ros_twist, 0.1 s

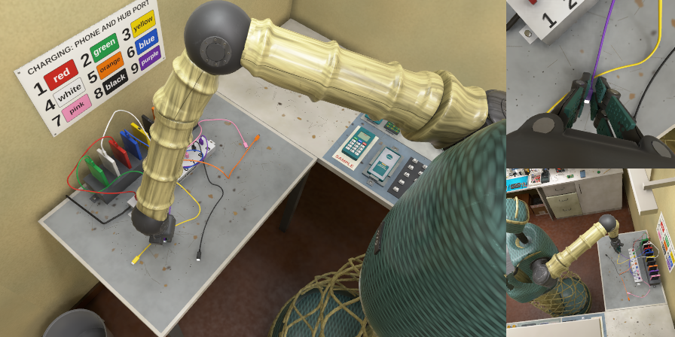R 697 -16 31, 6 -22 -97, -97 -24 0, 12. Camera 382 350 1117, 11 -52 -84, -94 -32 7

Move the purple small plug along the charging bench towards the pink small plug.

twist: {linear: {x: -0.073, y: -0.034, z: 0.143}, angular: {x: 0.00, y: -0.02, z: 0.35}}
gripper: {position: 0.009}
